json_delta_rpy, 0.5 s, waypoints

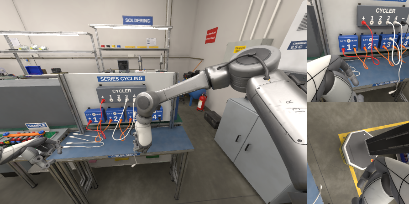R 508 45 942, 38 50 -78, -77 -30 -56, 12, tips 16 31 122, 18 71 123, 7 47 80, -11 44 71. L 449 359 956, 5 -57 -82, -100 -9 0, 11, tips 17 -31 122, 18 -70 123, 7 -47 80, -11 -43 71. Base. Camera 146 -5 1339, 90 -7 -44, -8 -100 0

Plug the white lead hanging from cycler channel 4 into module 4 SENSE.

{"right": {"position": {"x": -13.5, "y": -3.1, "z": -77.9}, "rotation": {"roll": 13.6, "pitch": 8.5, "yaw": -14.0}, "grip": 0.11, "thumb": {"thumb_x": 0.1, "thumb_y": -0.1, "thumb_z": 0.0}, "index": {"index_x": -0.7, "index_y": -0.9, "index_z": -0.2}, "middle": {"middle_x": 0.3, "middle_y": -0.1, "middle_z": -0.2}, "ring": {"ring_x": 0.0, "ring_y": 0.3, "ring_z": -0.8}}, "left": {"position": {"x": 1.0, "y": 2.7, "z": 5.5}, "grip": 0.09, "thumb": {"thumb_x": -0.2, "thumb_y": -0.2, "thumb_z": -0.2}, "index": {"index_x": -0.3, "index_y": 0.2, "index_z": -0.1}, "middle": {"middle_x": 0.0, "middle_y": -0.1, "middle_z": 0.2}, "ring": {"ring_x": 0.0, "ring_y": 0.0, "ring_z": 0.1}}, "base": {"forward": -0.2, "left": -0.2, "turn_left": 0.0}}
